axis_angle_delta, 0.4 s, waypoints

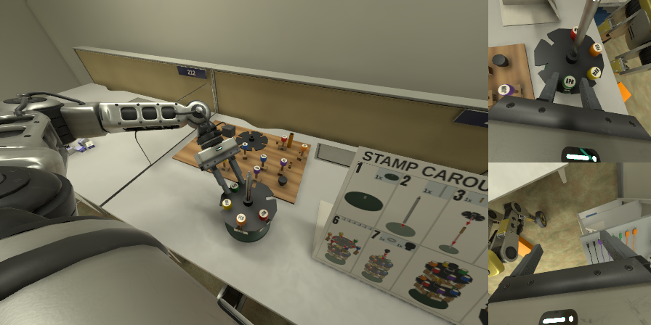R 57 -572 282, 0 0 -100, 0 -100 0, 110. L 332 212 116, -21 -65 -73, -95 31 0, 40. Base. Head 31 45. Camera 110 43 477, 61 37 -70, 52 -85 0

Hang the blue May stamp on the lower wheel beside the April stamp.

right position: 0.0 0.0 0.0
left position: 0.1 0.3 0.4; rotation: 0.24 0.05 0.97 0.2
base: 0.0 0.0 0.0
head: -0.1 0.0
